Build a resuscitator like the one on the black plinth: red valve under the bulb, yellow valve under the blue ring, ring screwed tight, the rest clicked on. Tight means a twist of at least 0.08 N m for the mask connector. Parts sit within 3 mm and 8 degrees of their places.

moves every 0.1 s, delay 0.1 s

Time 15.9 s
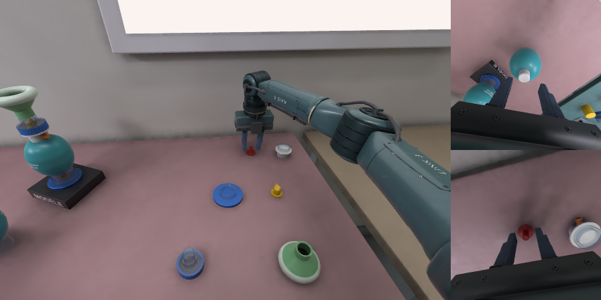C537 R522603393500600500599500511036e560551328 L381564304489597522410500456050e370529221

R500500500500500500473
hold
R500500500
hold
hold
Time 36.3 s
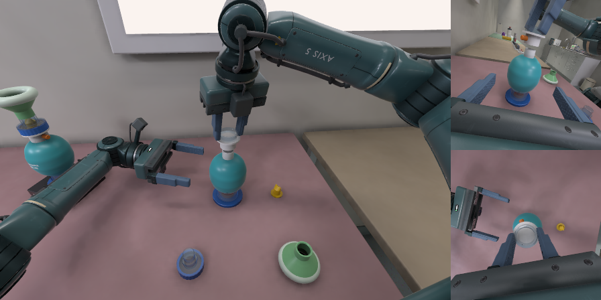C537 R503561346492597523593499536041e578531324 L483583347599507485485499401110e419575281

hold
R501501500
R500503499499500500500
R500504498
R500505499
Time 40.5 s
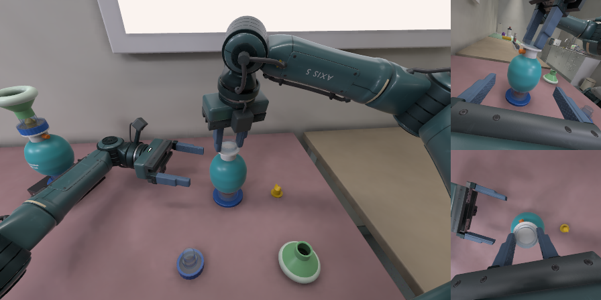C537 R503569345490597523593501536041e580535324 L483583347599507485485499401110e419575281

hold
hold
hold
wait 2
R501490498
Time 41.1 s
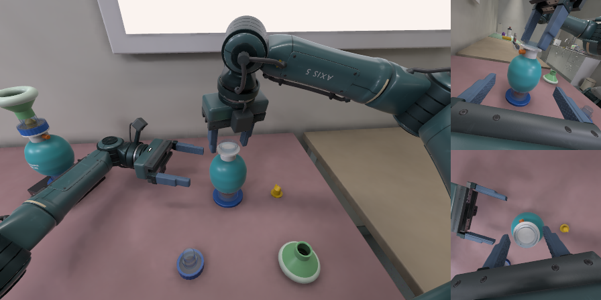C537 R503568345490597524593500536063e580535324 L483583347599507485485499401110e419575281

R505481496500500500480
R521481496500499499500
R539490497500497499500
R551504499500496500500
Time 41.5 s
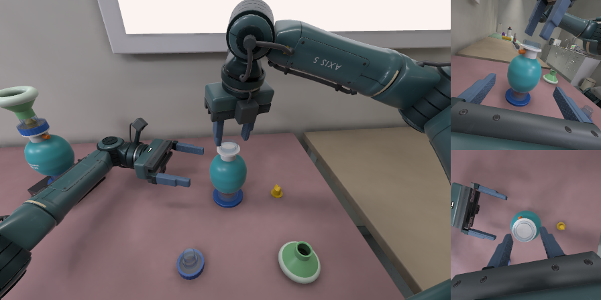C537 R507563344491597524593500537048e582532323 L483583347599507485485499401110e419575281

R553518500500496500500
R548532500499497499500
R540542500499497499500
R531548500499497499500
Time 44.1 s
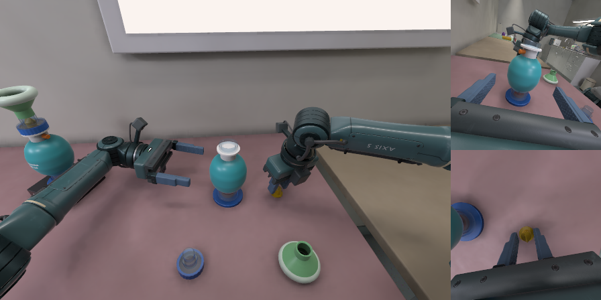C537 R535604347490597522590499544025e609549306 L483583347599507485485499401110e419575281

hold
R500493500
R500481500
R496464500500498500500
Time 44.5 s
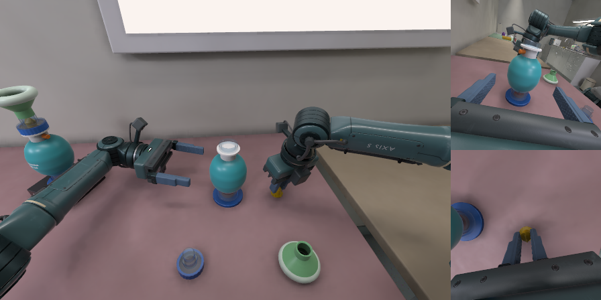C537 R535603347490597522590499544018e609548306 L483583347599507485485499401110e419575281

R489449500500495500500
R483440499499492500500
R478438499499490500500
R471441498499487500500e473477521
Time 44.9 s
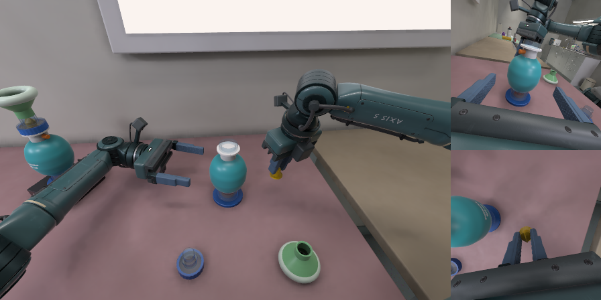C537 R532584347488597521587500550018e606543309 L483583347599507485485499401110e419575281

R462447498500483500500e465477524
R453456498500479500500e458479525
R445466497500475500500e453482524
R452482497500478500500
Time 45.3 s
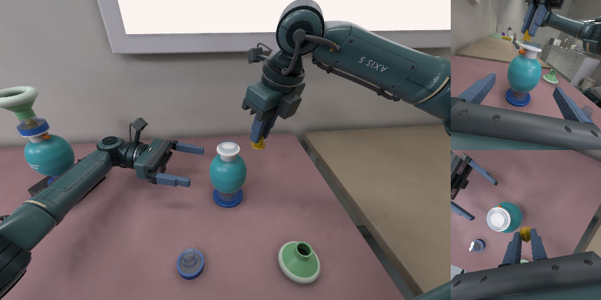C537 R517562346484597517572500569018e592535319 L483583347599507485485499401110e419575281

R470501498501487501500
R488511500501494501500
hold
R499503500
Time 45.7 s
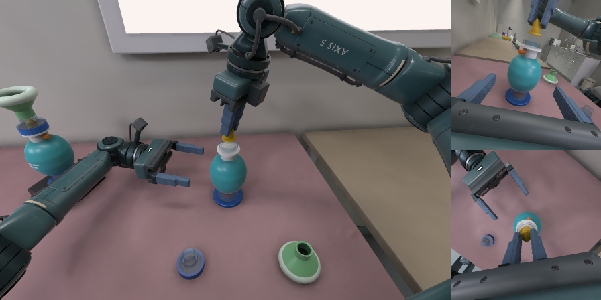C537 R503559345481597514556499583018e581532323 L483583347599507485485499401110e419575281

hold
hold
hold
R500502500
R500504500
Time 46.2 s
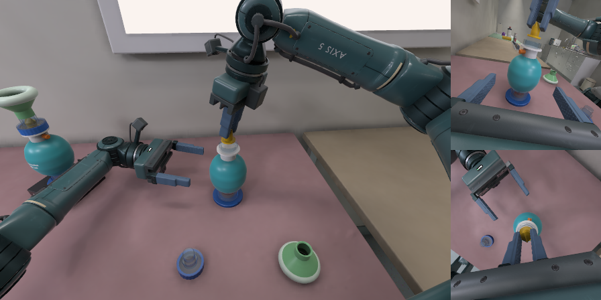C537 R503560345480597514555499583018e581533323 L483583347599507485485499401110e419575281

R500506500
R500505500
R500505500
R500505500
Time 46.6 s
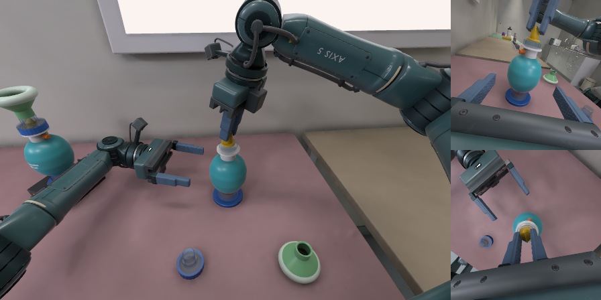C537 R503561345480597514555499583018e582534323 L483583347599507485485499401110e419575281

R500505500
R500504501
R500504500
R500504500
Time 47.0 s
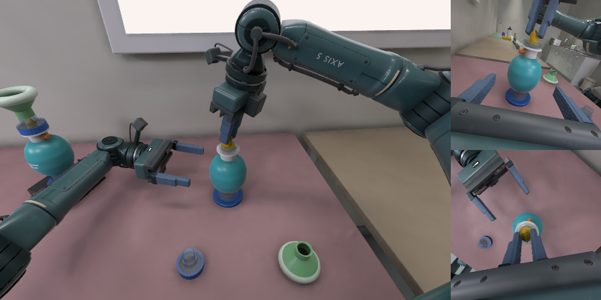C537 R503563345480597514555499583018e582535323 L483583347599507485485499401110e419575281

R500504500
R500504500
R500504500
R500505500
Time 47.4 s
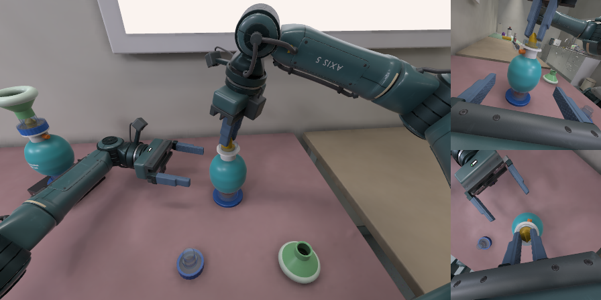C537 R503565345480597514555499583018e582535323 L483583347599507485485499401110e419575281

R500500500500500500500
hold
hold
hold
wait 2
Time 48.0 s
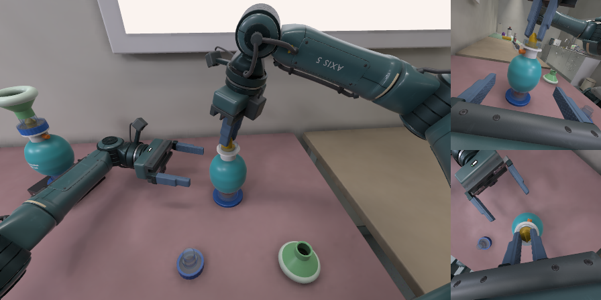C537 R503565345480597514555499583018e582535323 L483583347599507485485499401110e419575281

R500500500500500500510
hold
R500500500499500500500
hold
hold
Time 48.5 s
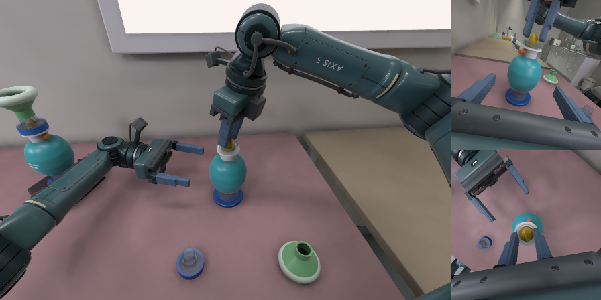C537 R503565345480597514555499583028e582535323 L483583347599507485485499401110e419575281

hold
R503489498
R504479494500499500540
R498475480500495497540
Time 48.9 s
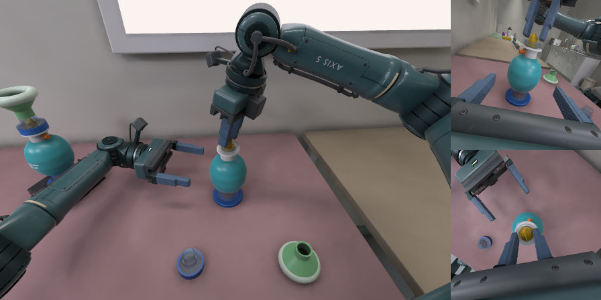C537 R503563345480597513555500583028e582535323 L483583347599507485485499401110e419575281

R489482464499489494540
R481495452498485493535
R477508446497483492500
R475519446497482492500
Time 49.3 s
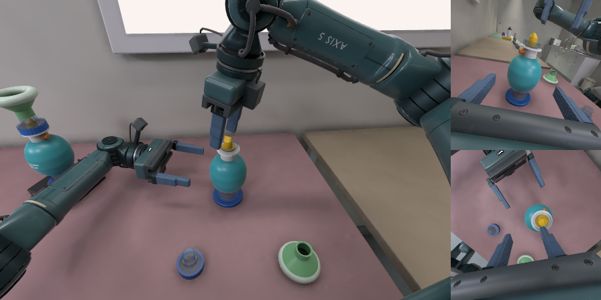C537 R500556332485598510544498590058e577530325 L483583347599507485485499401110e419575281

R476526448497482492500
R479536453496484494500e467507506
R482543459496487495500e470513505
R485548466497489496500
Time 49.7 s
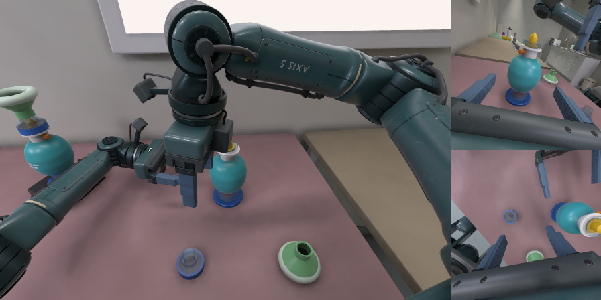C537 R490567310495600503520498598075e562531328 L483583347599507485485499401110e419575281

R487548472498491497500
R492539483498494499500
R497527492
R499514498
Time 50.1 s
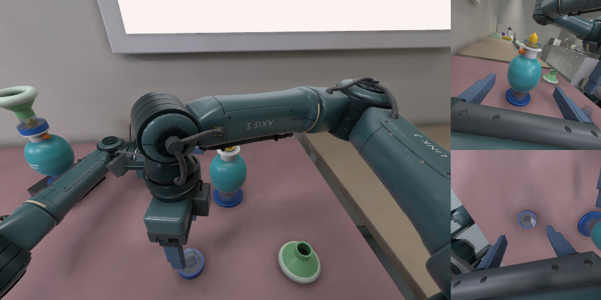C537 R485586299500600500507500600075e553540329 L483583347599507485485499401110e419575281

R500505500500500500500
hold
hold
hold
R500511503
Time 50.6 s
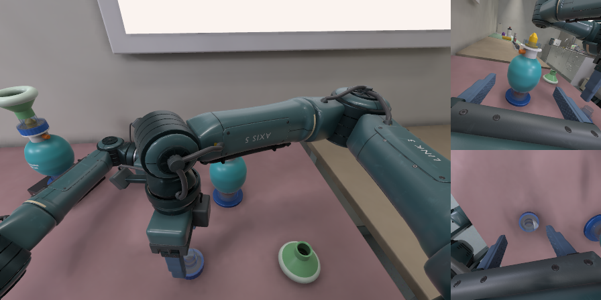C537 R485590298500600499506501600075e553542329 L483583347599507485485499401110e419575281

R501523506
R502531505
R501531502
R500529500
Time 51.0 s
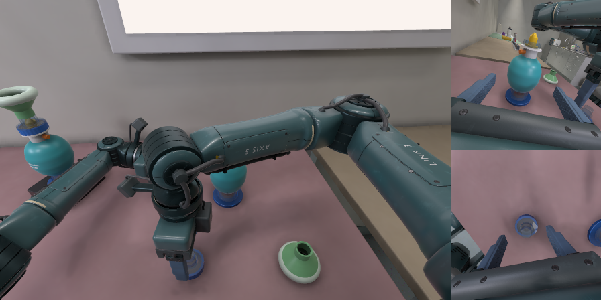C537 R485597300500600499506501600075e554546329 L483583347599507485485499401110e419575281

R500524500
R500514500
hold
hold
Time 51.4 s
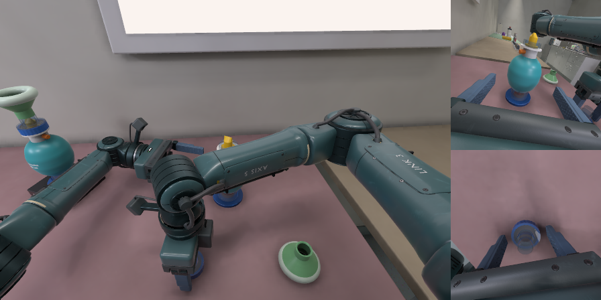C537 R485607300500600499506501600075e554552328 L483583347599507485485499401110e419575281

hold
R500499500500500500472
hold
hold
hold
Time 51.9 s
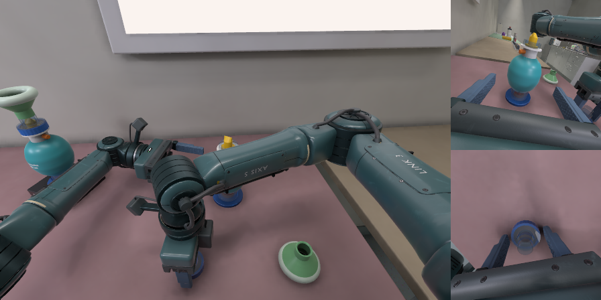C537 R485607300500600499506501600061e554552328 L483583347599507485485499401110e419575281

hold
hold
R500493500 L506501499
R500481500 L517503498
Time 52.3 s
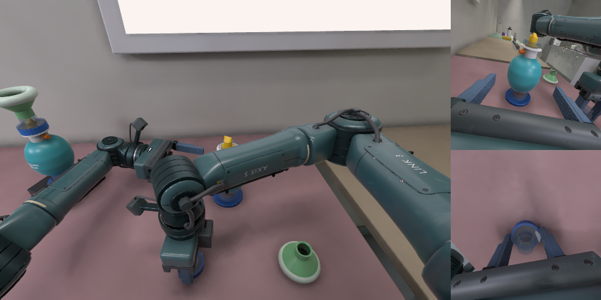C537 R485607300500600499506501600052e554552328 L483583347599507485485499401110e419575281

R502464505500502500500 L527504496
R506450514500504499500 L531505495
R509441521500507499500 L531506495
R510439525500508500500 L530506495
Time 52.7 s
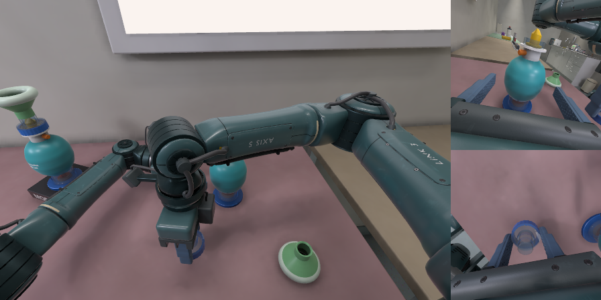C537 R487590304500600499510501599052e556544329 L494585346599507485485499401110e422577281

R512441530500510500500 L527506495
R515446537500512499500 L524505495
R518454544500515499500e520467492 L517504497500500500477
R521463551500517499500e521470491 L509502499
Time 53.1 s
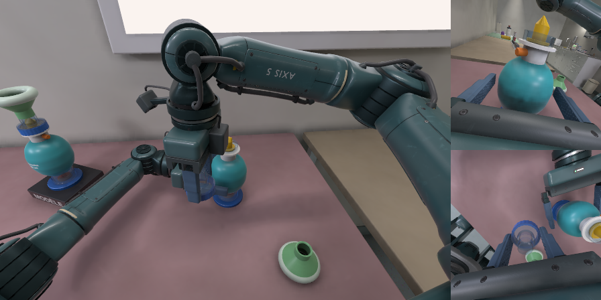C537 R492566317500600499525501597052e562533328 L505587344599507485485499401110e427580281

R523471556501519500500e518482493 L502500500
R523478558501519499500e512490495
R519490547501516499500e509489495
R512504529500510499500e508493496
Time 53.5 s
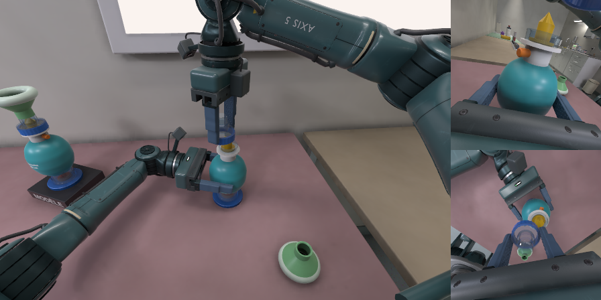C537 R501555340500600499550501587052e569524325 L506587344599507485485499401089e428580281

R505512513501504500500
hold
hold
R500500500500500500500
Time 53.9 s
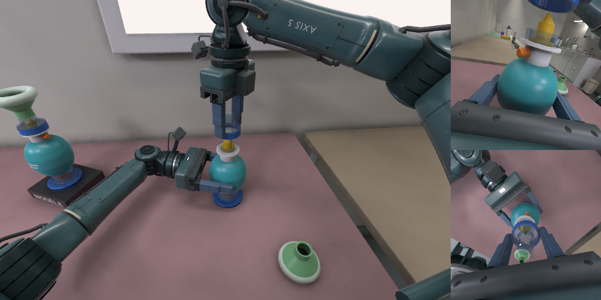C537 R503558345500600500555500583052e571522324 L506588344599507485485499401089e428580281

R500500500
R500501499
R499502498
R499503498
R499503498
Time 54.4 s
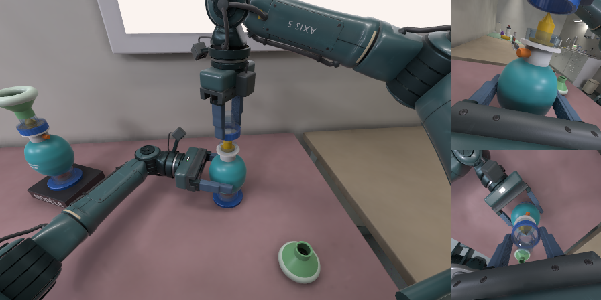C537 R503558345500600499555501583052e572523324 L506587344599507485485499401089e428580281

R500504498
R500505499
R500505500
R500505500
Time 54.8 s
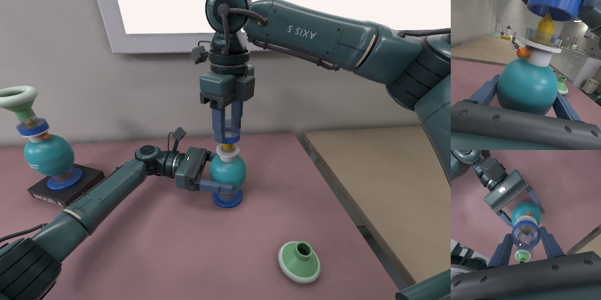C537 R503560344500600500555500583052e572523324 L506588344599507485485499401089e428580281

R500505500
R500506500
R500506500
R500506499
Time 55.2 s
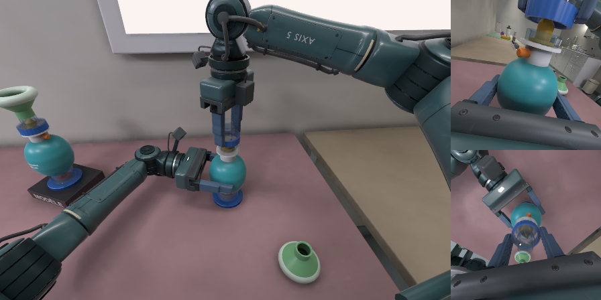C537 R503562344500600499555500583052e572524325 L506588344599507485485499401089e428580281

R500505500
R500505500
R500505500
R500504500
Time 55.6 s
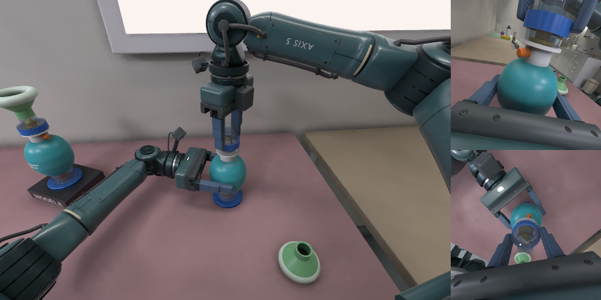C537 R503565344500600499555501583052e573526325 L506588344599507485485499401089e428580281

R500504500
R500504500
R500504500
R500504500
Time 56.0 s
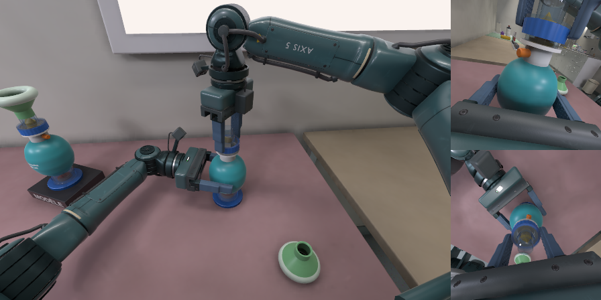C537 R503566344500600500555500583052e573526325 L506588344599507485485499401089e428580281

R500505500
R500500500
hold
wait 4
R500502500500515500500
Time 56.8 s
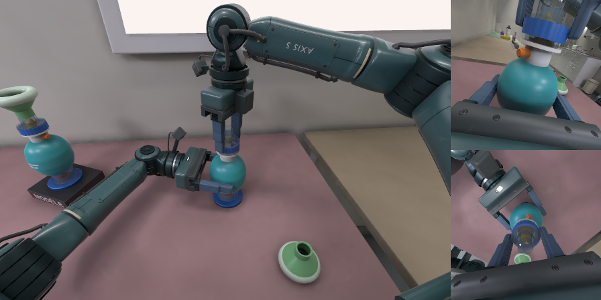C537 R503566344500600499555501583052e573526325 L506588344599507485485499401089e428580281

R500503500500531500500
R500503500500546499500
R500503500499555499500
R500503500499559499500e500493498
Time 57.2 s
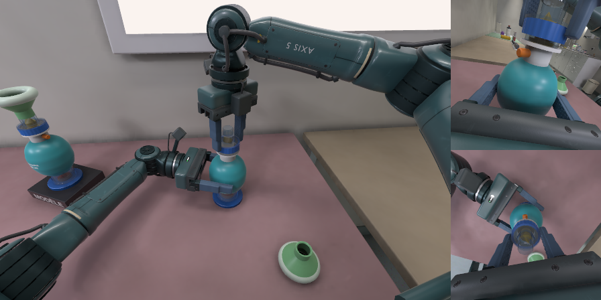C537 R503566344500600500582500557052e573526325 L506588344599507485485499401089e428580281

R500503500500560499500
R500503500500560499500
R500503500500560499500
R501503500499560499500e500493498
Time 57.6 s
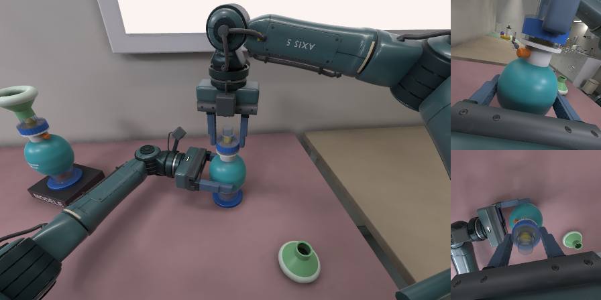C537 R503566344499600500597501476052e573523324 L506587344599507485485499401089e428580281

R501503500499560499500
R501503500499560499500
R500503499499560499500
R500503499499560499500e499492498
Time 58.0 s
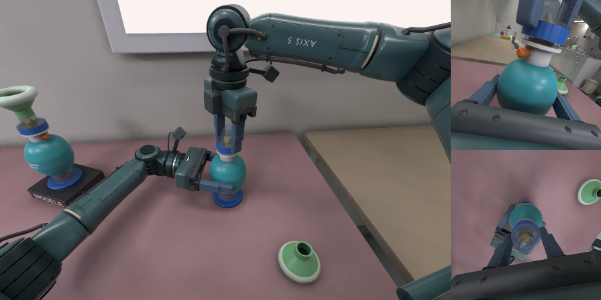C537 R503566344499600500546500411052e574520323 L506587344599507485485498401089e428580281

R500503499499560499500
R500503499499560500500
R500503499499560500500e499492497
R500503499499560500500
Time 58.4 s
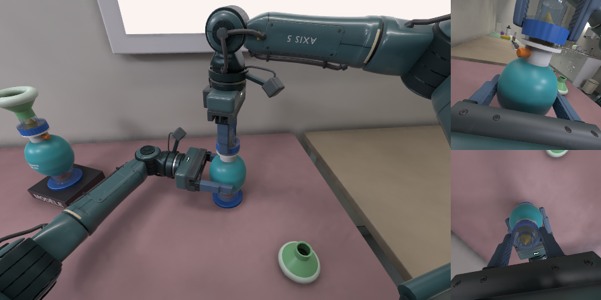C537 R503566344500600501464501407052e573517322 L506588344599507485485498401089e428580281

R500503499499560500500
R500503499499560500500e499491497
R500503499499560500500
R499502499499560500500
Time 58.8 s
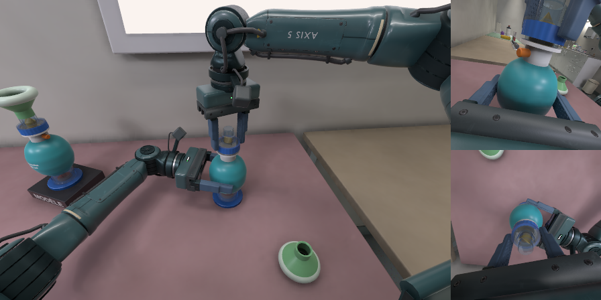C537 R503566344500600500406500466052e573513321 L506588344599507485485499401089e428580281

R499502499499560500500
R500502499500560500500e498489495
R500502499500560500500
R500501499500560500500
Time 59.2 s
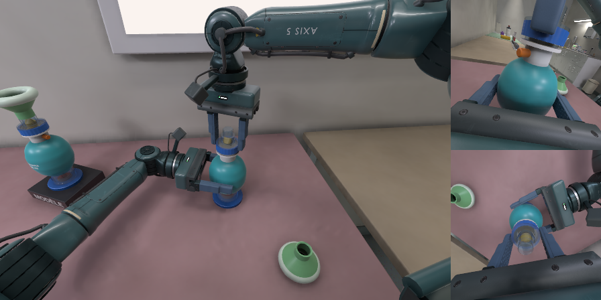C537 R503567344500600500413500549052e572510319 L506588344599507485485499401089e428580281

R499501500500558500500
R499501500500549500500e496488494
R500501500500536500517
R500501500500520500500
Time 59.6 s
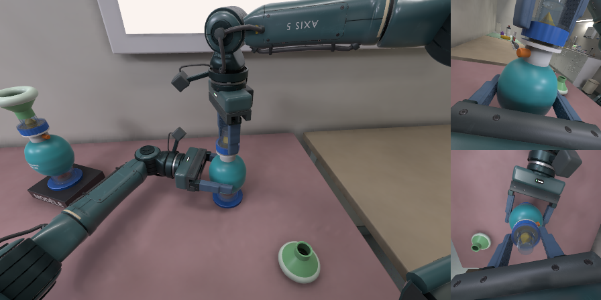C537 R503567344500600500474500597052e571505317 L506588344599507485485499401089e428580281

hold
R500499500500501500500
R500499500500498500500
R500499500500485500500
